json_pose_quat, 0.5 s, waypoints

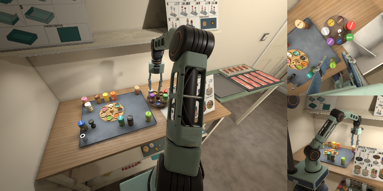R 550 -185 1088, -10 2 -99, -35 -94 1, 54. Base. Head -20 43. Camera -2 106 1577, 69 -25 -68, -35 -94 0
{"arm": {"position": [0.550, -0.185, 1.088], "rotation": [0.003, -0.983, 0.178, 0.050], "gripper": 0.054}, "base": [0.000, 0.000, 0.000], "head": [-0.353, 0.745]}

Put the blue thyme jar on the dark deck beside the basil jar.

{"arm": {"position": [0.543, 0.007, 1.067], "rotation": [-0.003, -0.950, 0.311, -0.006]}, "head": [-0.352, 0.745]}
